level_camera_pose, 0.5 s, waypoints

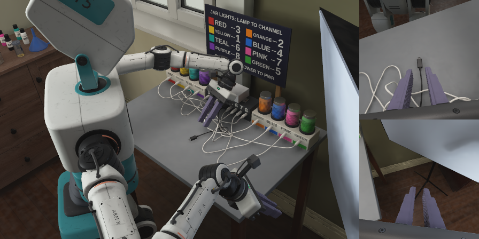R 188 849 632, 62 76 17, 27 0 -96, 17. L 17 952 1163, -55 78 -32, -50 1 87, 28. Base. Camera 1801, -5 62 78, 100 9 0
R547712408562576517527500404017 L504738541445578468450501587028 B500500500

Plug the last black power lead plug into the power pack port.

L493751535445578470452500588029
